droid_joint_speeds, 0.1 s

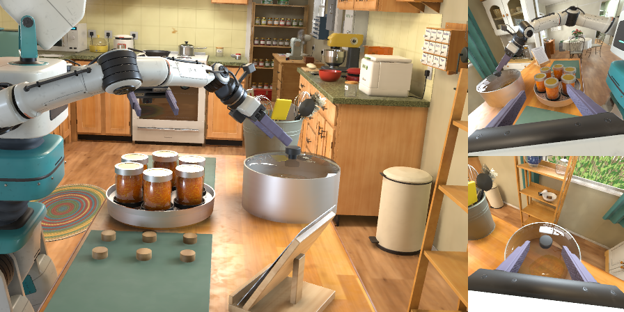R joints 112 9 -115 63 85 -41 46, 741 1 211, 72 25 -64, 33 -94 0, 84. L joints 112 98 -106 119 -29 55 -68, 391 228 230, 29 -89 -34, -95 -31 0, 108. Torso joints 387. Camera 496 -1515 561, 8 96 -26, 100 -7 5

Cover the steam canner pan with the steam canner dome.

[-0.34, -0.28, 0.10, -0.64, 0.10, 0.07, -0.38, 0.45, 0.00, 0.00, 0.00, 0.00, 0.00, 0.00, 0.00, 0.16, 0.000]
